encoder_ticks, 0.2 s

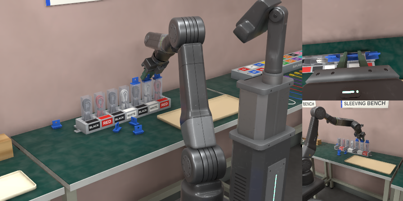R joints 22 29 69 20 45 -32, 658 -245 163, 65 0 -76, 1 -100 0, 31. Torso joints 227. Base. Camera -789 907 739, 73 -59 -35, -63 -77 -1
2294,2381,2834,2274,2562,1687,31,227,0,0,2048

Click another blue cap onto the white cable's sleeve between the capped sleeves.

2294,2379,2830,2269,2572,1692,23,227,0,0,2048
